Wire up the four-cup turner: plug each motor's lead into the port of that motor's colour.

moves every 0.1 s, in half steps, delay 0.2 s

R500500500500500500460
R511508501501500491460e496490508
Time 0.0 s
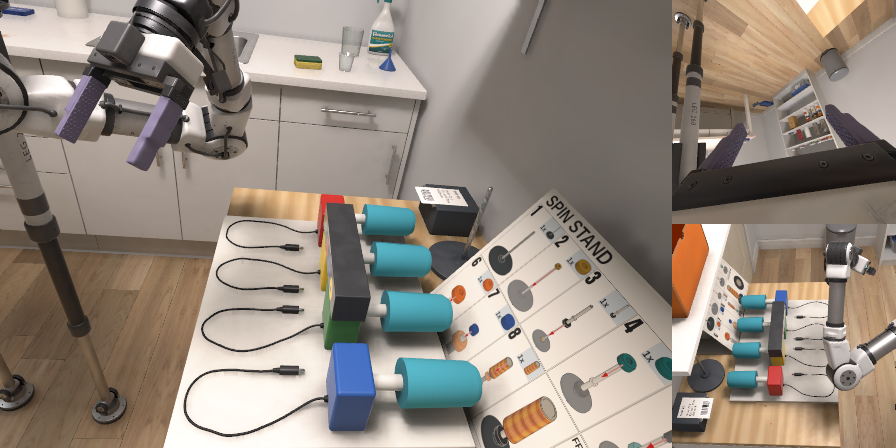C535 R446558348470571436586490449110e455588439

R530520501506498479460e490474526
R552534504513496462460e486454536
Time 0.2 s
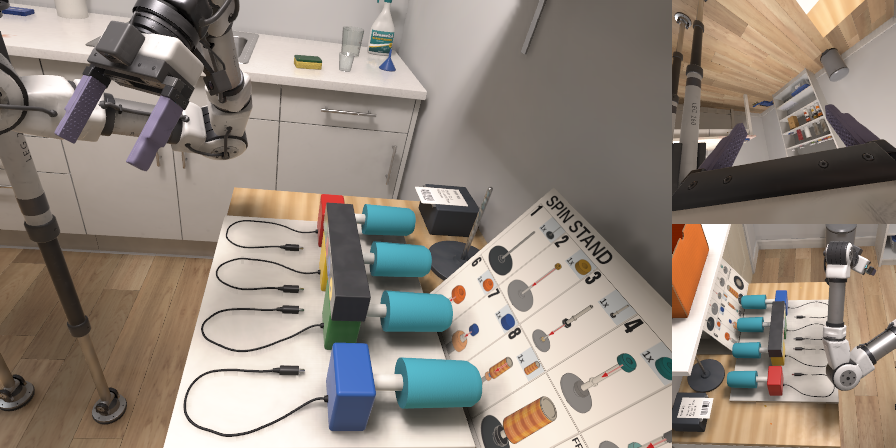C535 R446558348470571436586490449110e455588439

R568546508521494447460e481438546
R573554510527494441460e486438534
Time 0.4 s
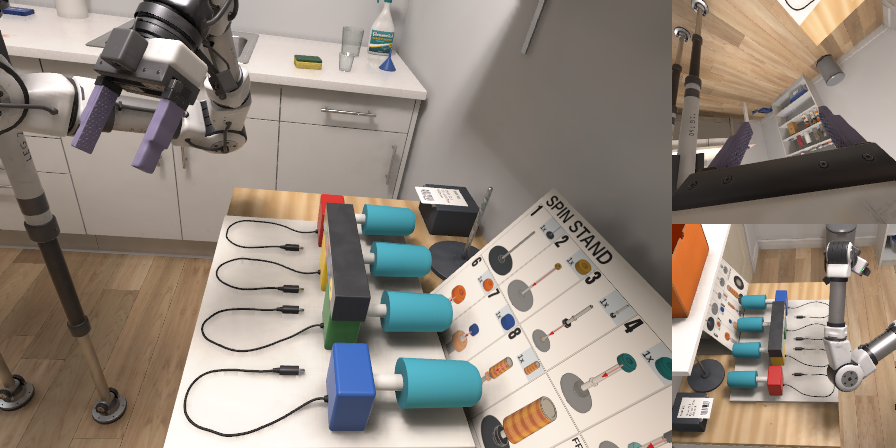C535 R450560348477575438585484450086e454586441

R573554512533494439466e484428537
R572552515535496440500e486426530
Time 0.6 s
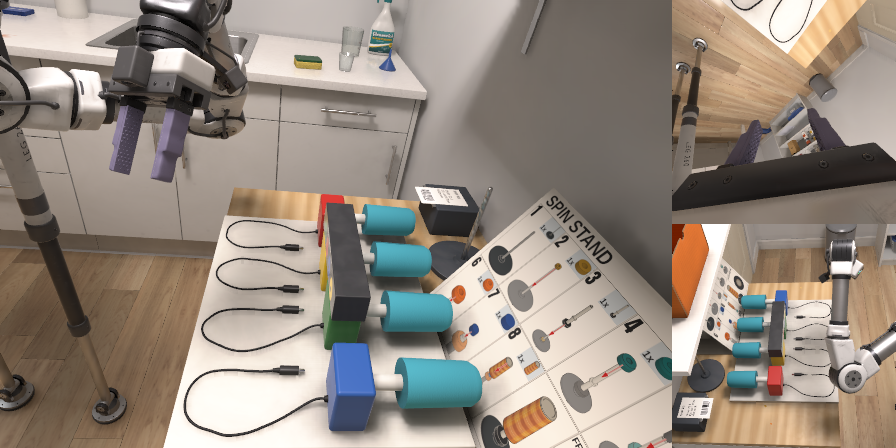C535 R457565349495583444581471449057e452581446

R571552519540498441500e492436521
R570558522544504446500e503452501
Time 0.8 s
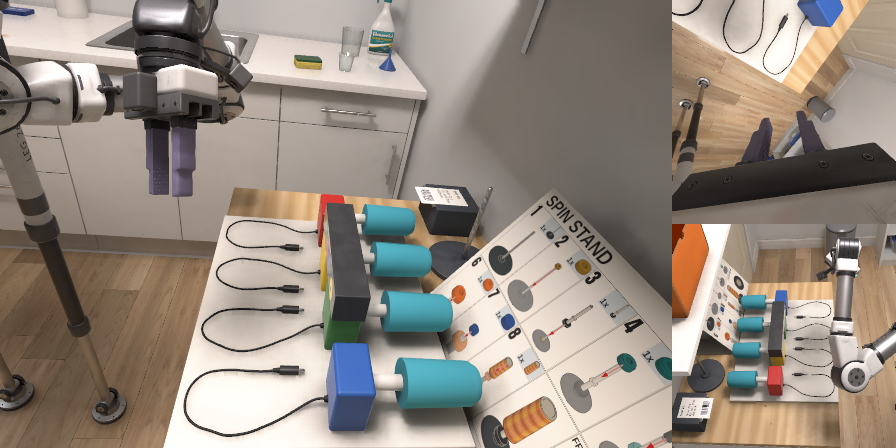C535 R464571350514588454575461447030e451574449

R572564523547508449500
R572572527547516458500
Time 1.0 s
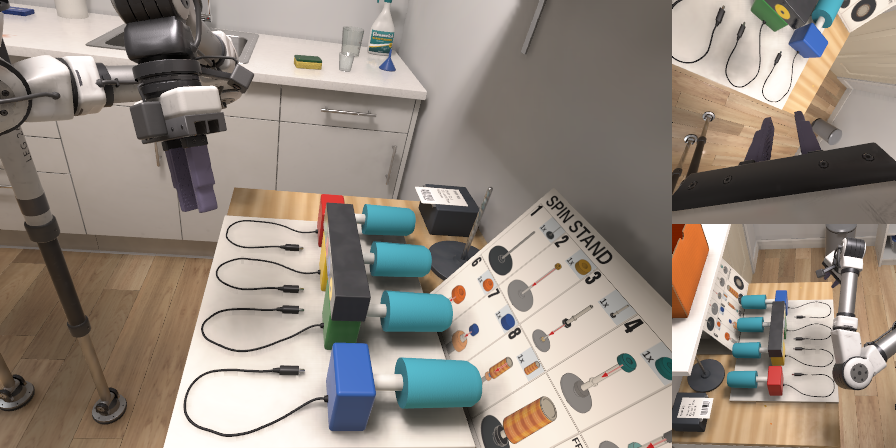C535 R471576352532589467566454441030e450567452

R567582533547526468500
R560592537546534481500
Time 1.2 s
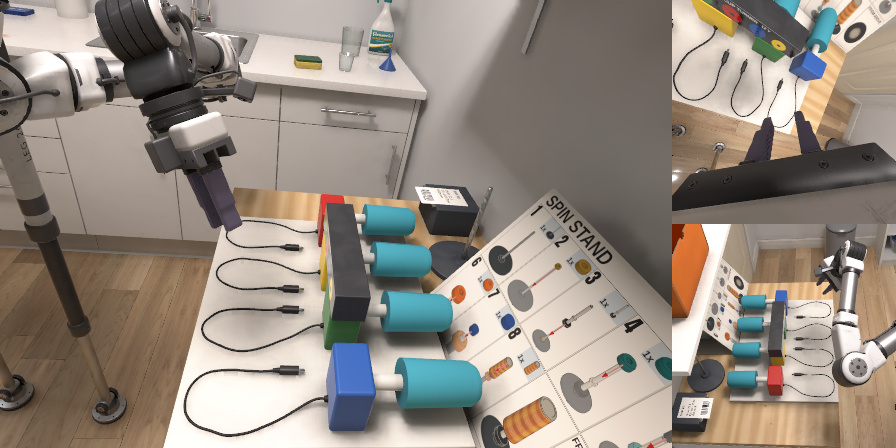C535 R479583354546587480556455431030e450563451

R550600539545540490500
R537602543544542494500
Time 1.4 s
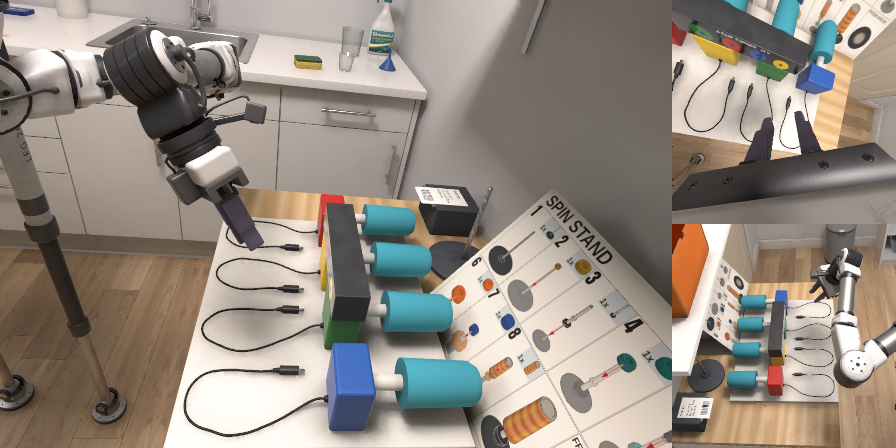C535 R486592358552585490545463419030e450562452

R522600548544542499500
R510584543536536501500
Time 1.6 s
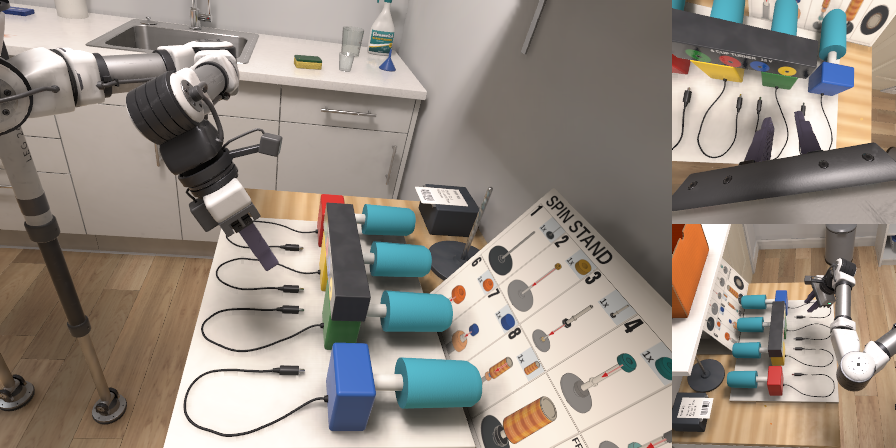C535 R491602362554584496531476408030e448562453

R500562534526526502500
R498536520515516501500
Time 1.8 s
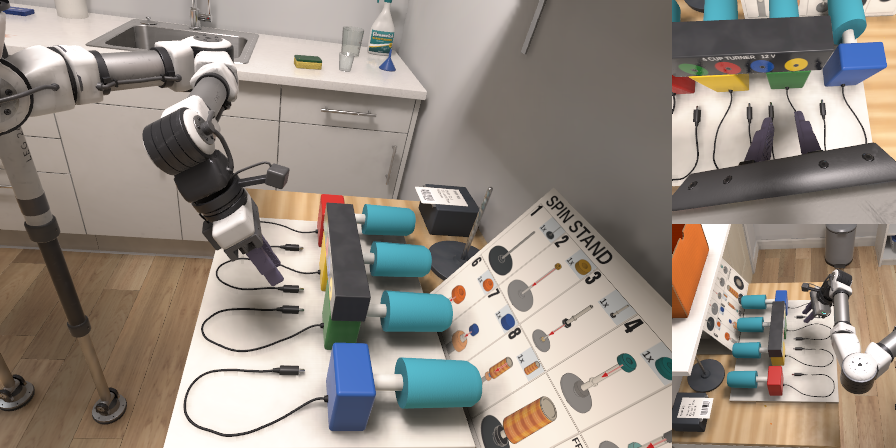C535 R493612367554584501517490402030e446561455

R499514509
hold
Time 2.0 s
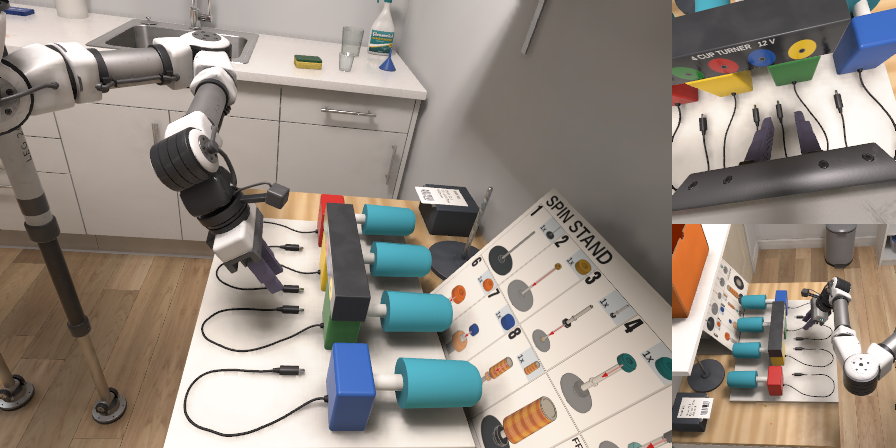C535 R493618369554584503509498400030e445560456

hold
R505518503500500500500
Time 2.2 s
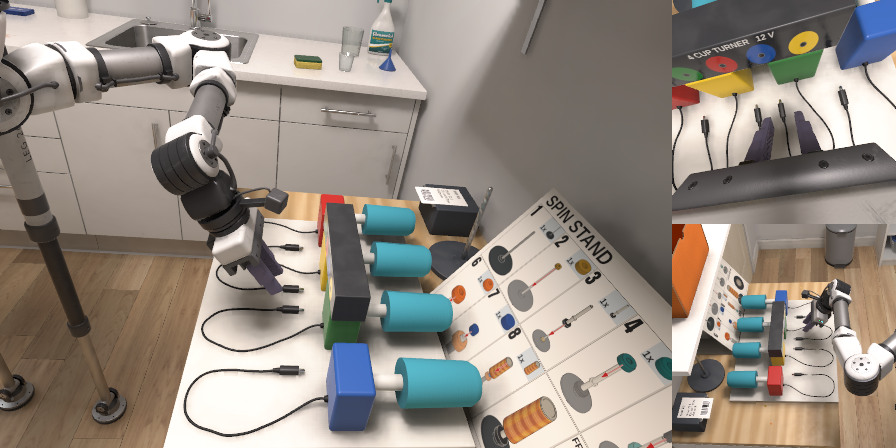C535 R493619370554584504507500400030e444560457

R513538506
R522562510e497534503
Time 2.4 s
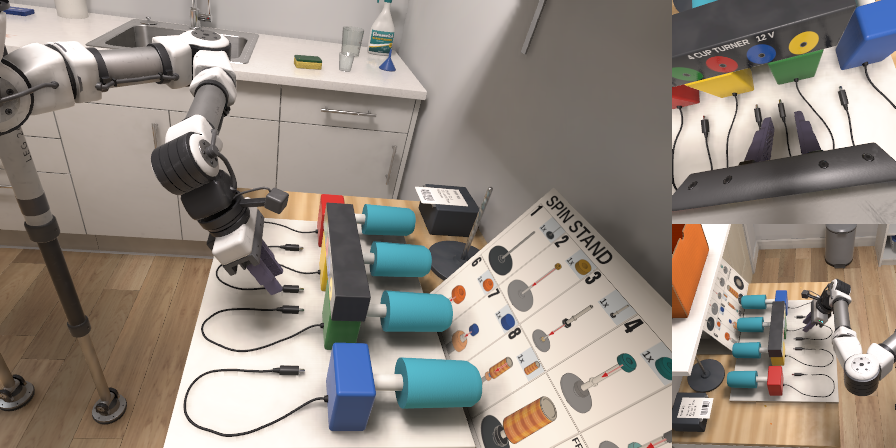C535 R493619370554584504507500400030e444560457

R529574512e496546501
R524568509500502500500
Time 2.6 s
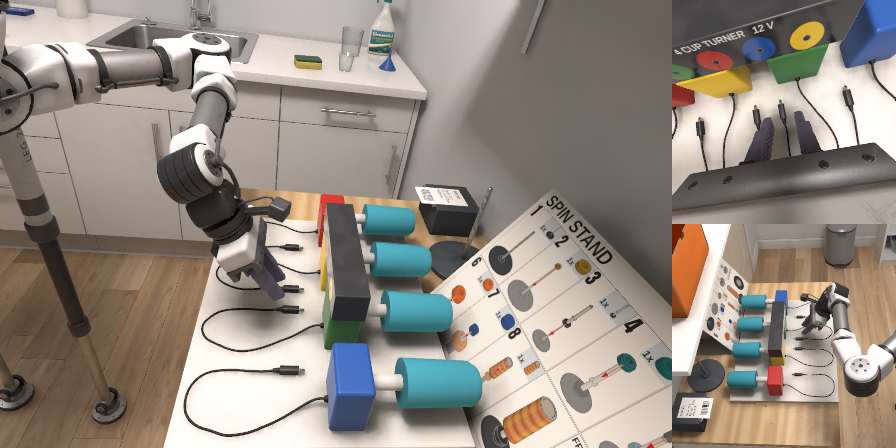C535 R494624371554584504507500400030e444561457

R516548505
R507524502
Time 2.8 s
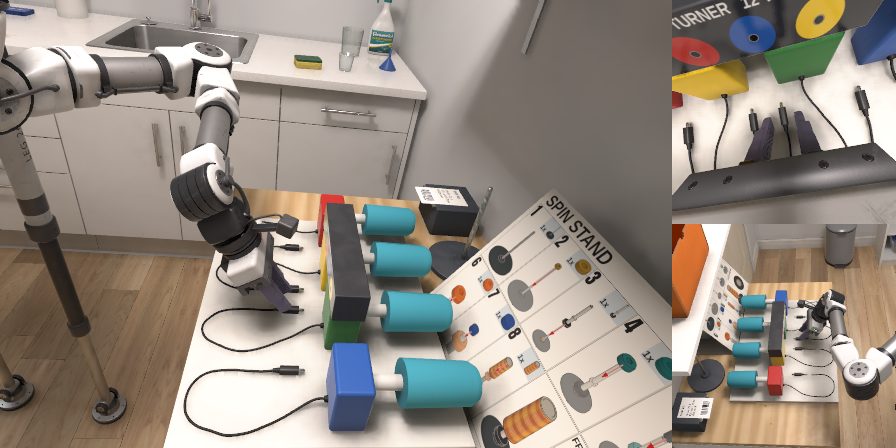C535 R497632372554584504507500400030e444566457

hold
hold
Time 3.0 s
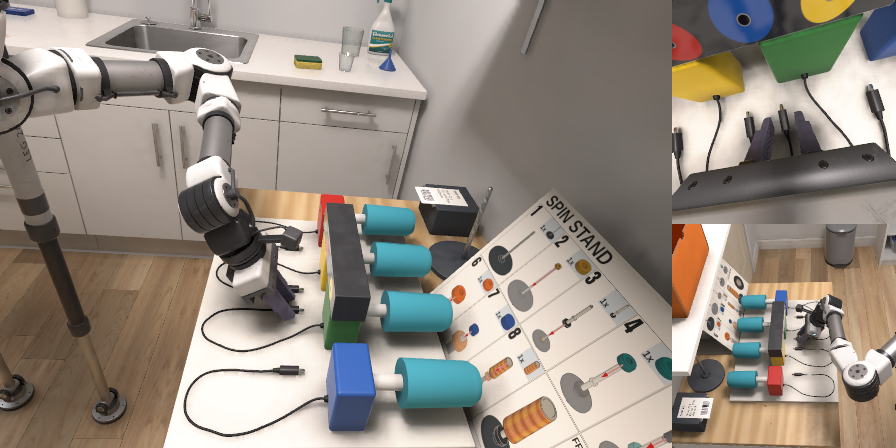C535 R499636373554584504506500400030e444568457

R499500498500500500470
hold
R500500500
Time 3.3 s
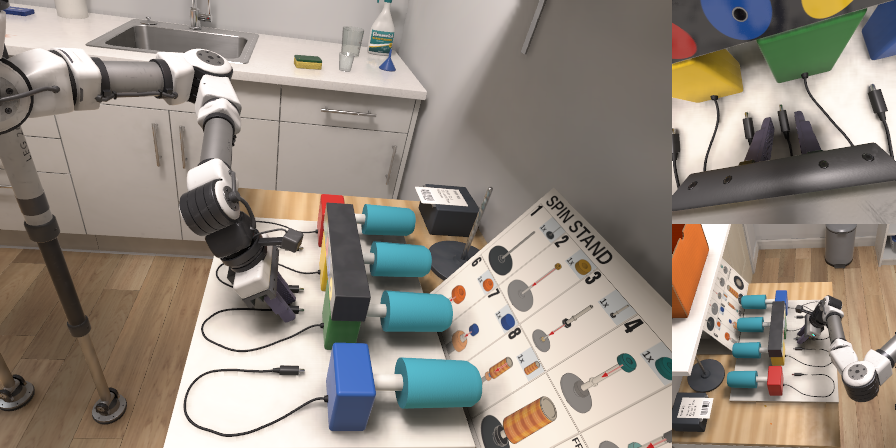C535 R499636373554584504506500400030e444569457

hold
hold
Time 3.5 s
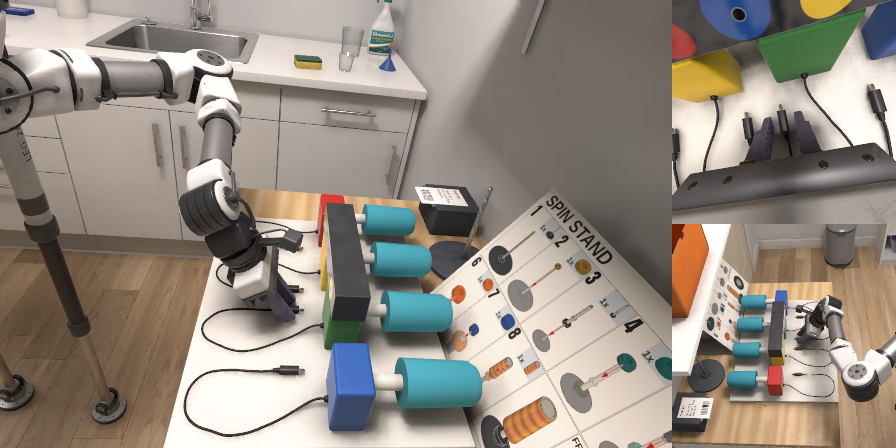C535 R499636372554584504506500400023e444569457

hold
R500498500
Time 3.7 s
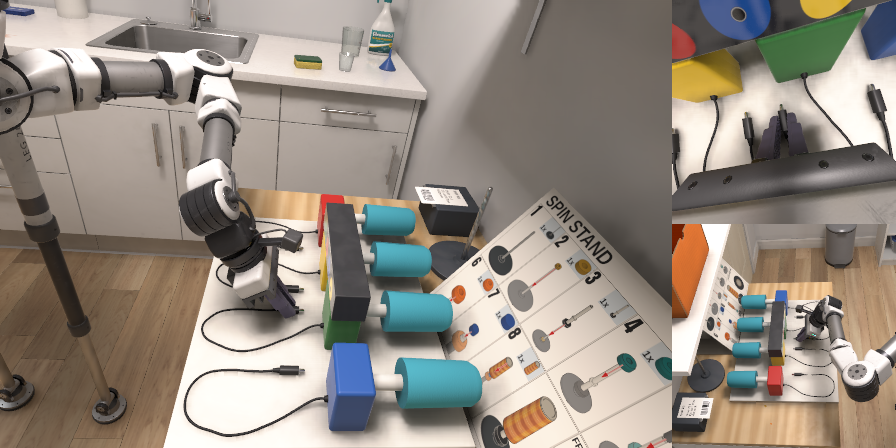C535 R499636372554584503506500400011e444569457

R498484501
R497466505
R497446524
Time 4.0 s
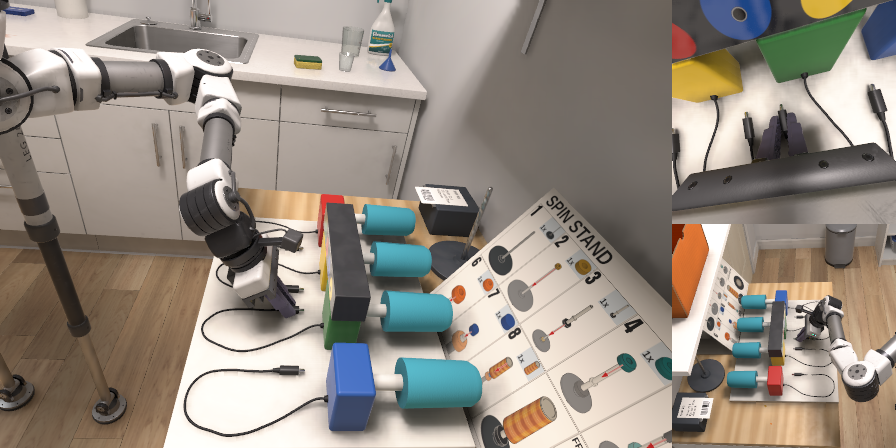C535 R499636372554584504506500400011e444569457

R496434545
R494432567
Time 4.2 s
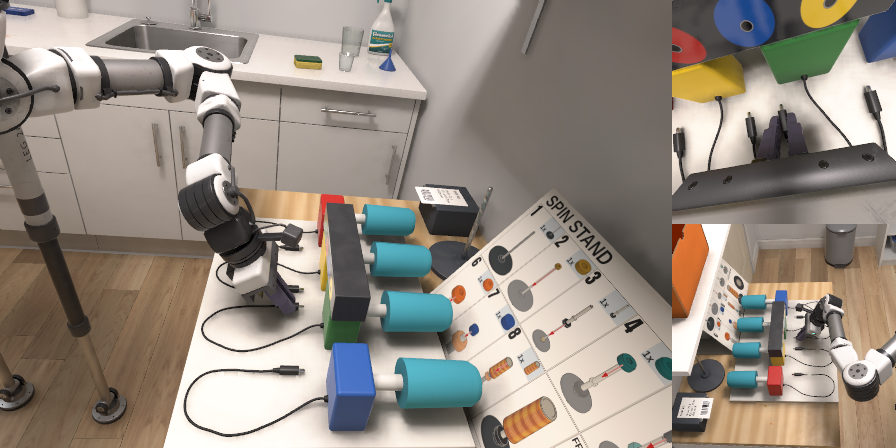C535 R498633373554584504506500400011e443567457

R497438581e415460555
R504442583
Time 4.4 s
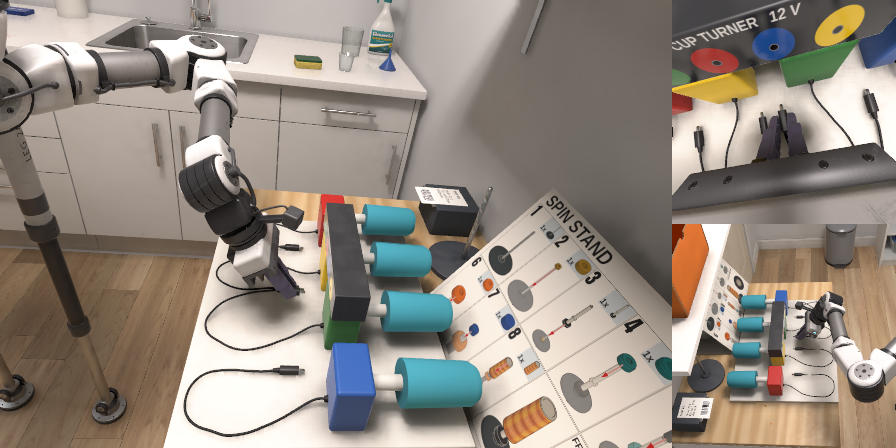C535 R498626377554584504506500400011e439562461

R507448575498498501500
R515460554
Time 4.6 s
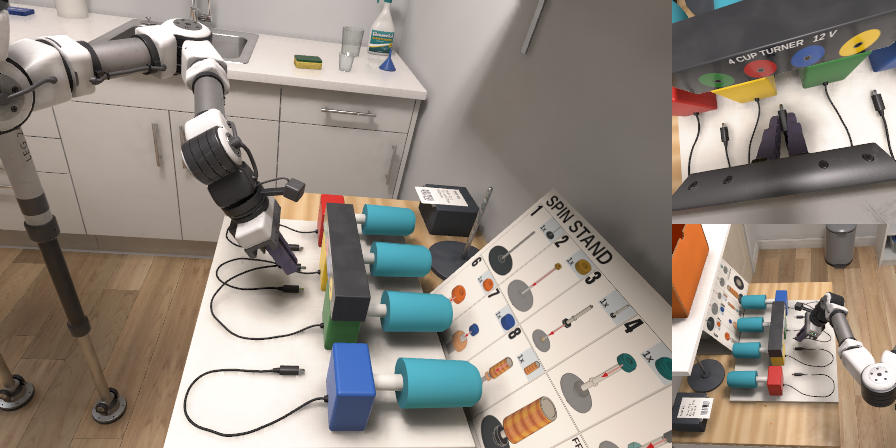C535 R498620385554584504506500400011e431557466

R521474533
R518488515
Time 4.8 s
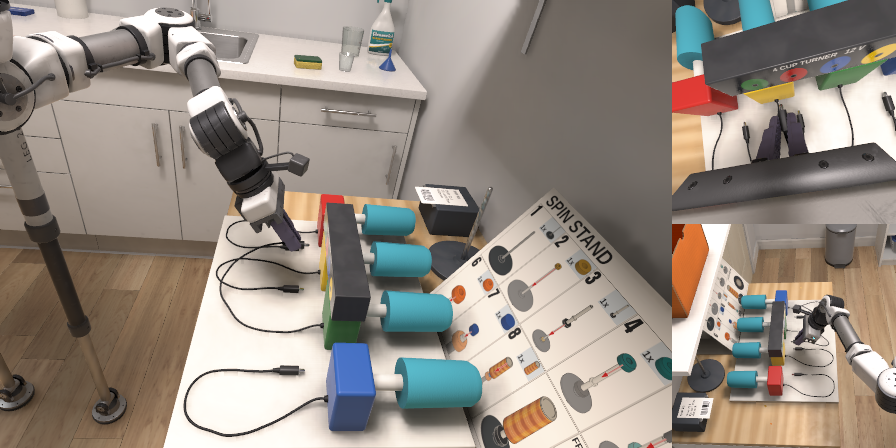C535 R498614393554584503507500400011e423554470

hold
hold
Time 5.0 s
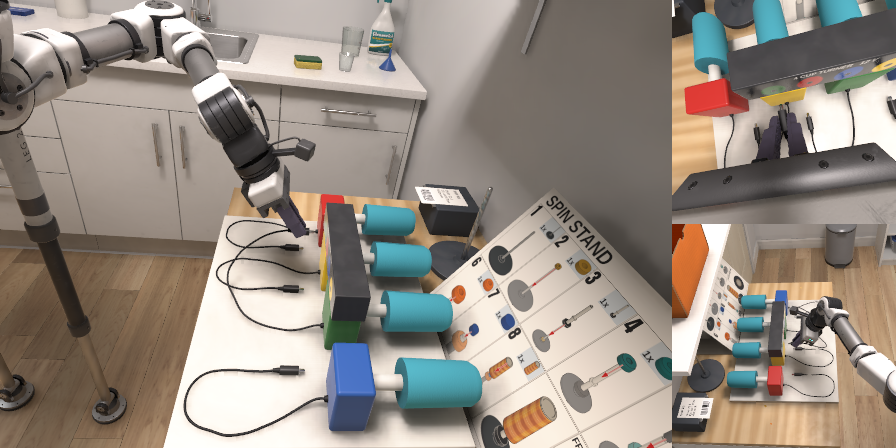C535 R500611397554584503507500400011e420552471

hold
R506500500
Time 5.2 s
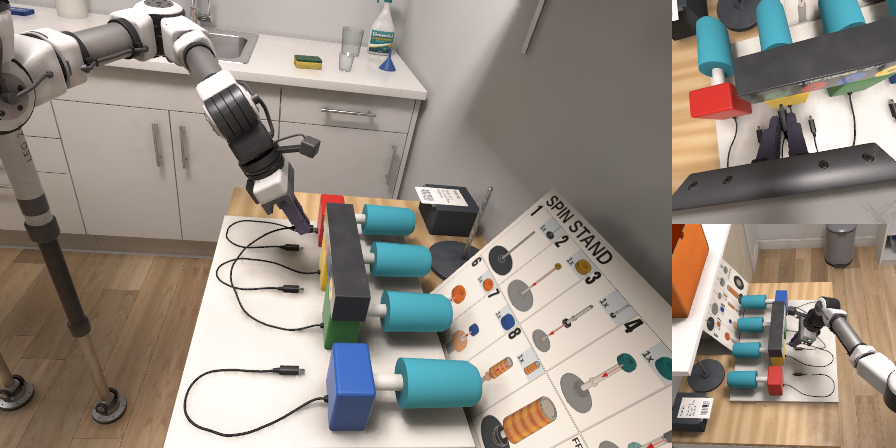C535 R501611398554584503507500400011e420551471

R513500502501502502500
R518500503
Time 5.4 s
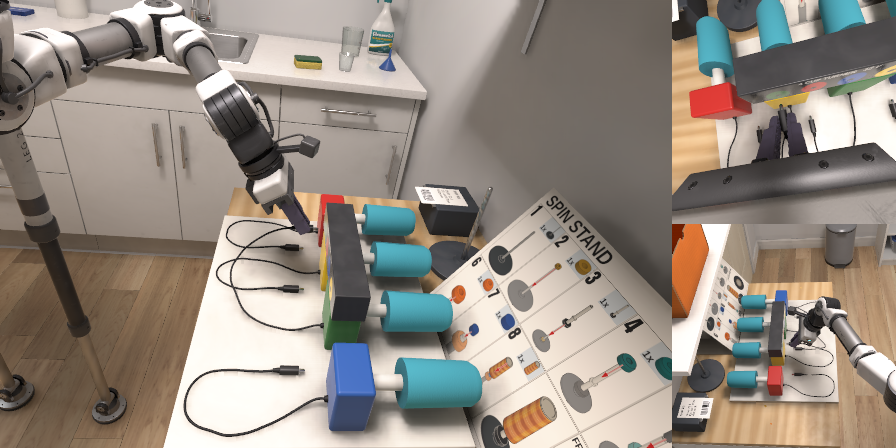C535 R501611398554584504507500400011e420551471

R520500502
R522500503
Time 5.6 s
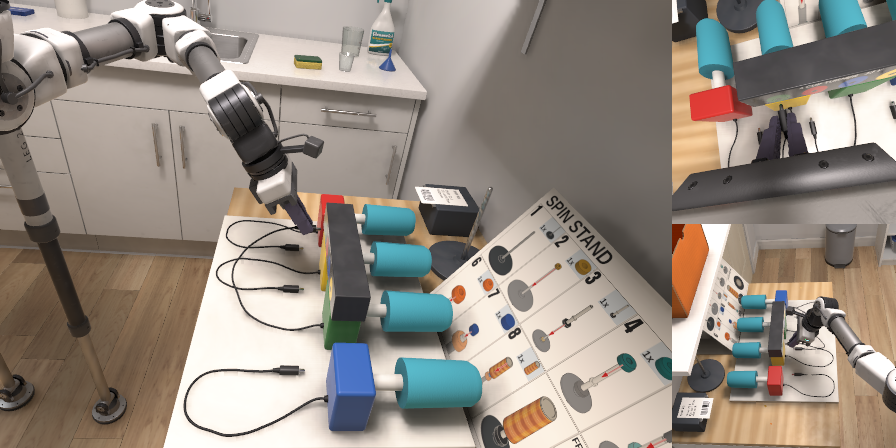C535 R503611398553584503506500400011e420551471

R521500502
R523498501
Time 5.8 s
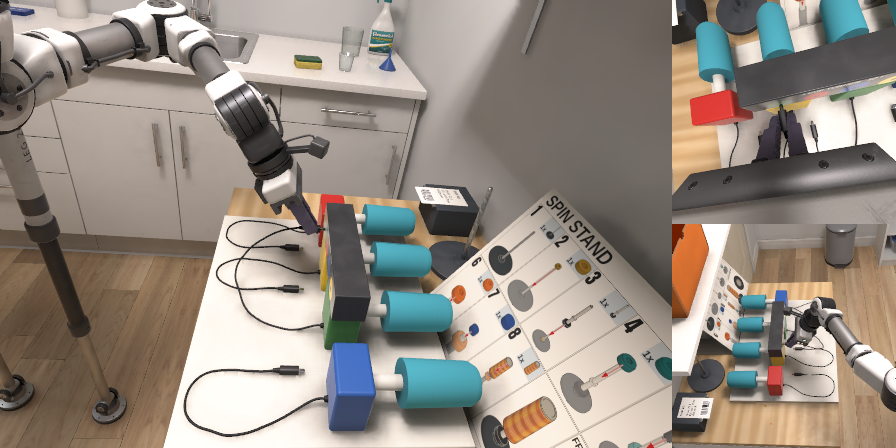C535 R505611398553585503506500400011e421551471

R525498500
R521498502501500496500
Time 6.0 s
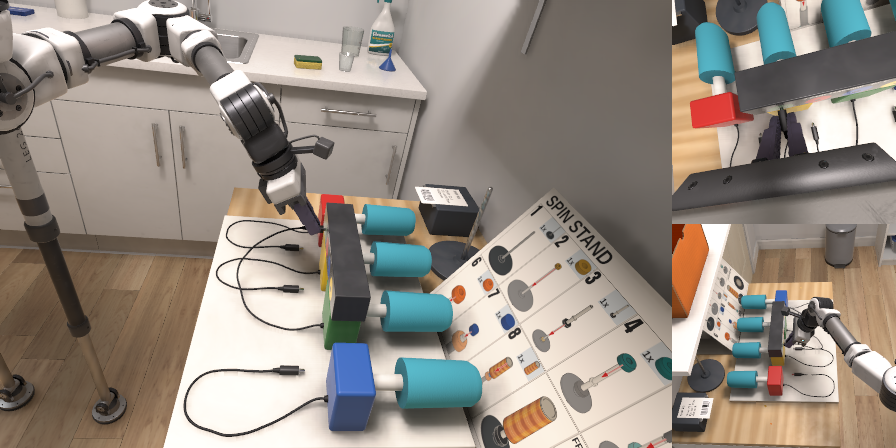C535 R506611399552585504506500400011e422551470

R515498501
R506498500
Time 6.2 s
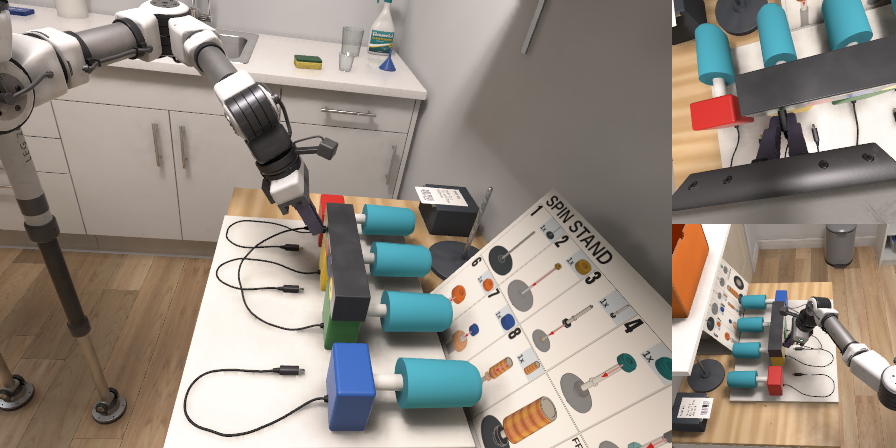C535 R507611399551586504506500400011e424551470

R496498499
R493498498
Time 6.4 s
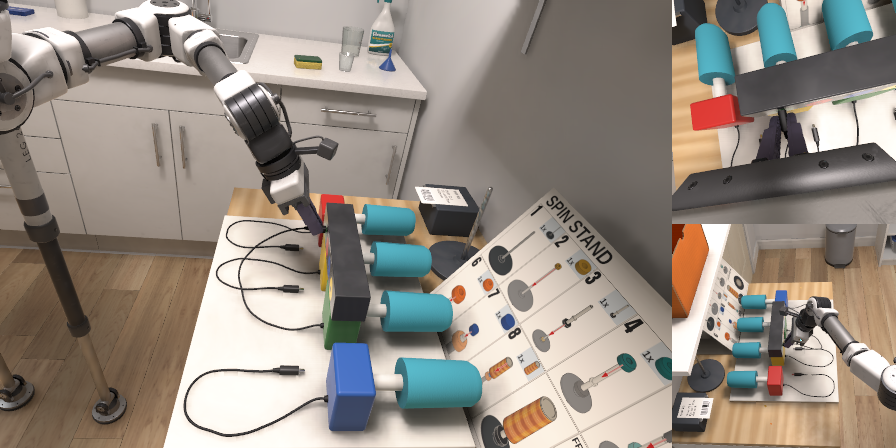C535 R507611399552586504506501400011e424551469

hold
hold
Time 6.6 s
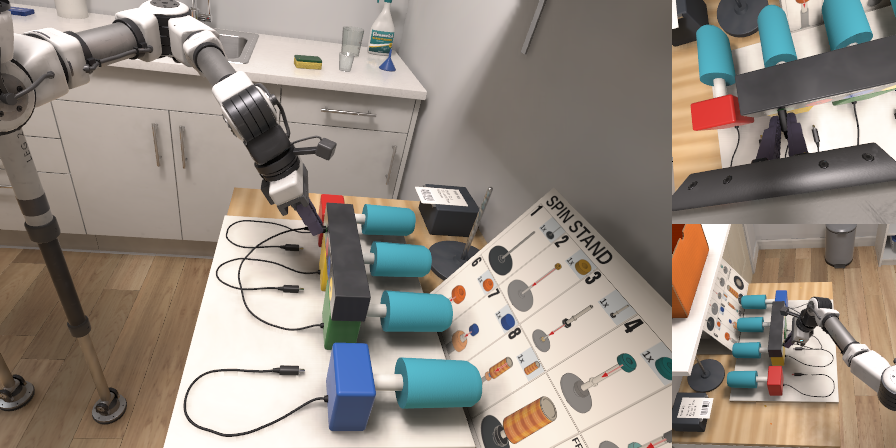C535 R507611399553585504507501400011e423551470

R500498500500500500500
hold
hold
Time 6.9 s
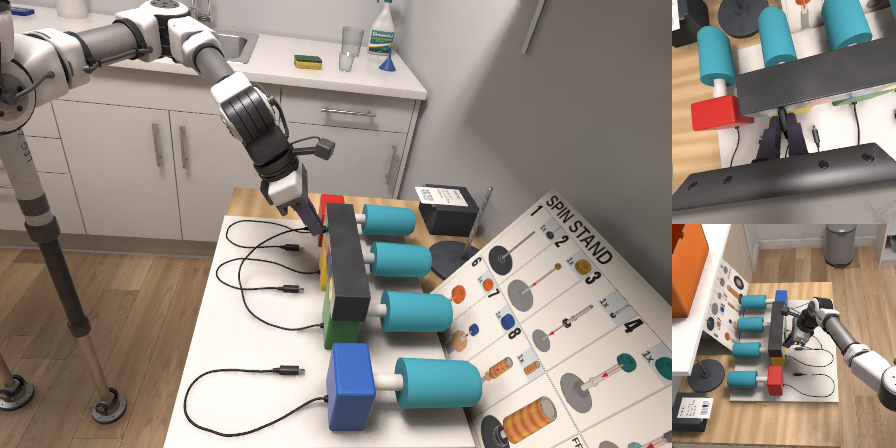C535 R507611399554584504507501400011e423551470

hold
R498498501500500500519
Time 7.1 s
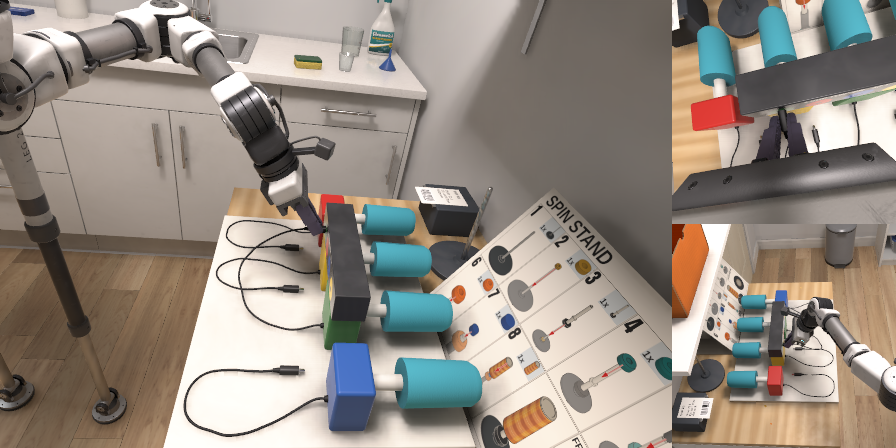C535 R507611399554584504507501400011e423551470

hold
hold
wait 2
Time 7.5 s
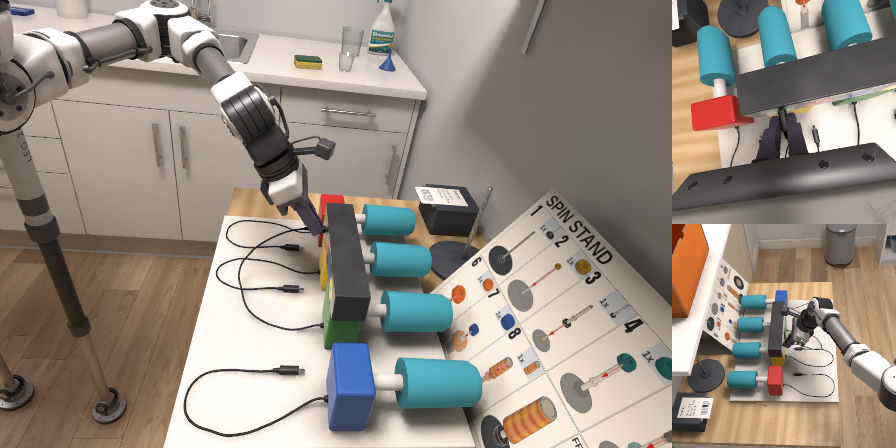C535 R507611399554584504507501400011e423551470

hold
hold
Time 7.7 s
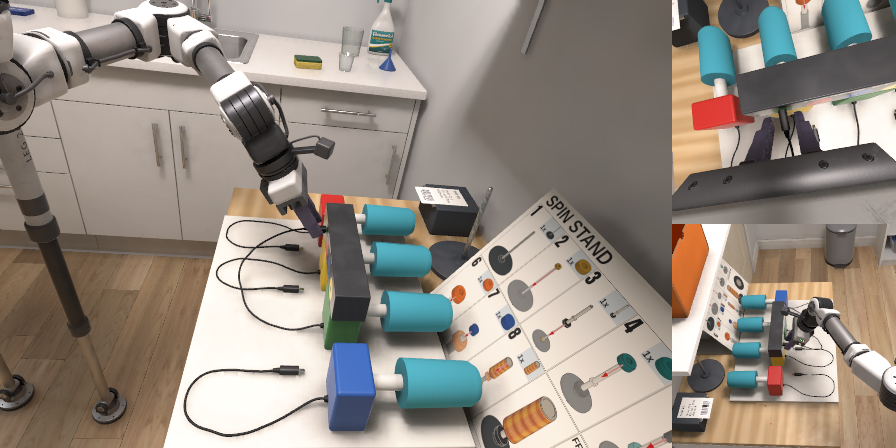C535 R507611399554584504507501400030e423551470

R491490499
R478476497
R463466483
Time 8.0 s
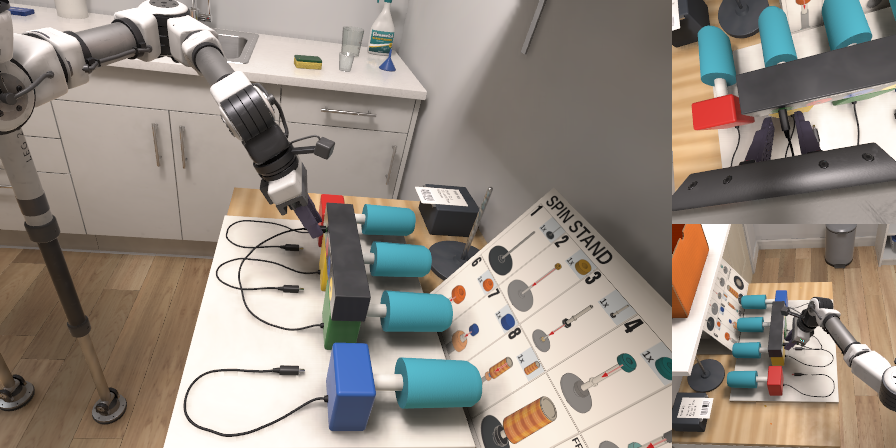C535 R507611399554584504507501400030e423551470

R452468463
R453490444
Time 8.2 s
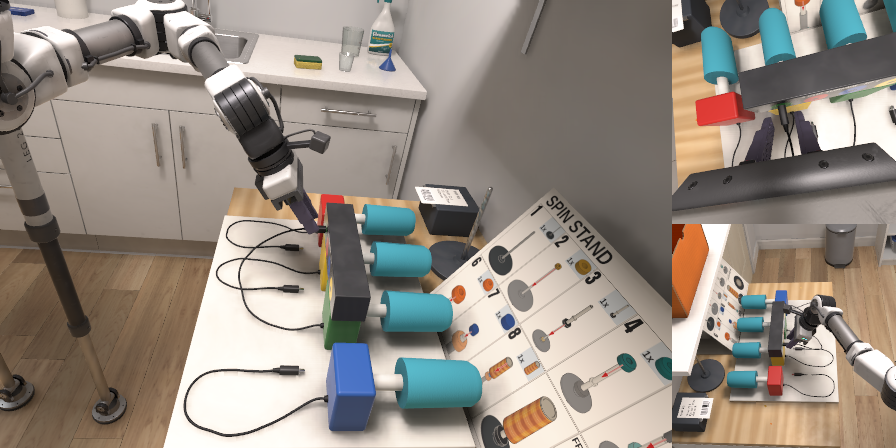C535 R504607398554584504507501400030e421549470

R456522436
R470560451e542534487
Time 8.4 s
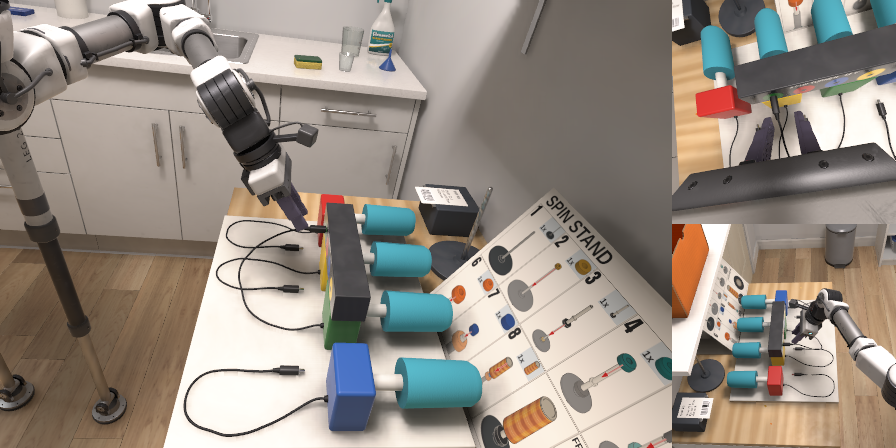C535 R499604394554584504507500400030e421547470

R484586476
R498596494
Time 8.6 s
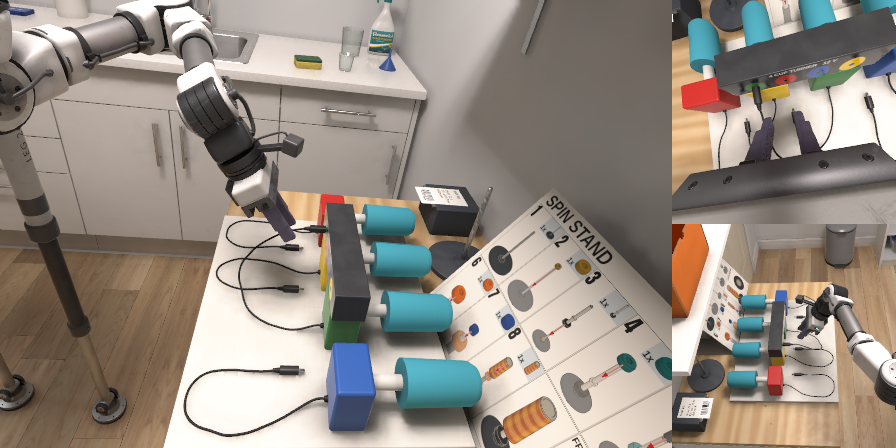C535 R495608387554584504507500400030e425547468

R506590500
R508572499
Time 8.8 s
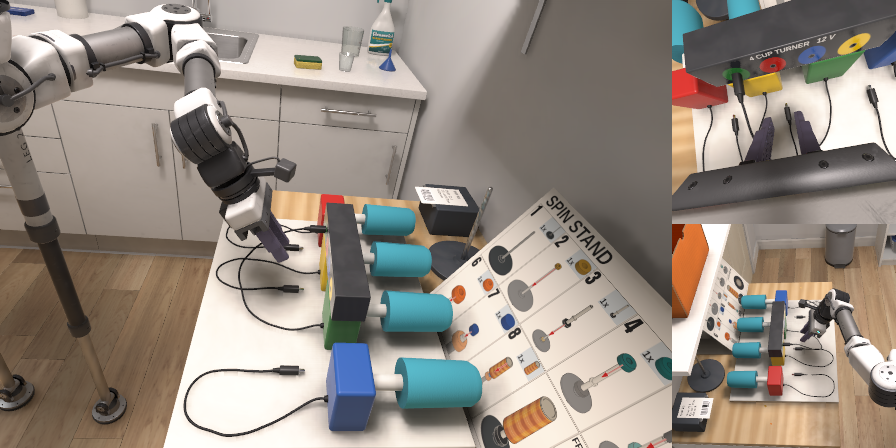C535 R493617385554584504507500400030e429552467

R508550499
R506526500
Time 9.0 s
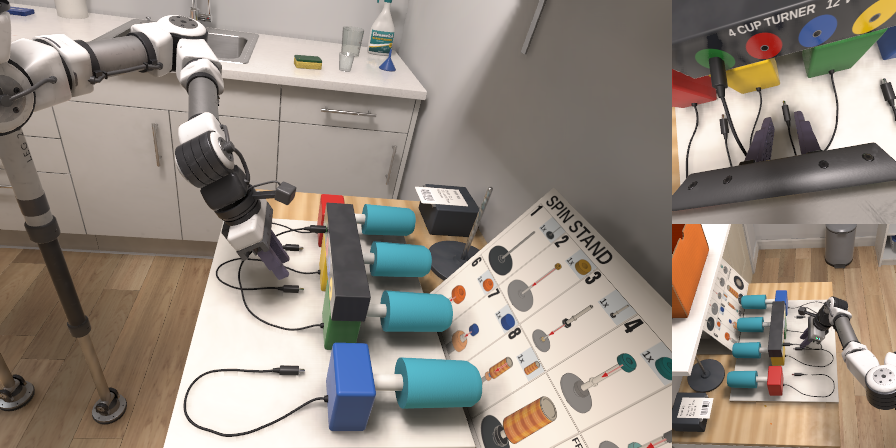C535 R494626385554584504506500400030e431557466

hold
hold
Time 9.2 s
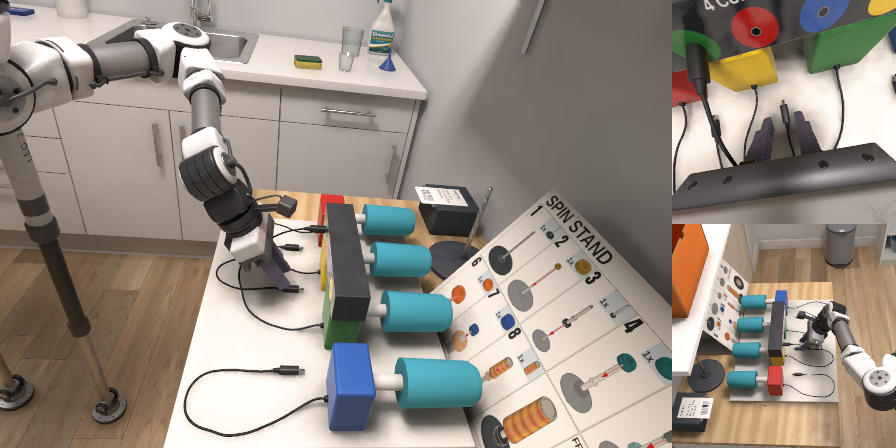C535 R495631385554584504507500400030e432560466

hold
R504508501
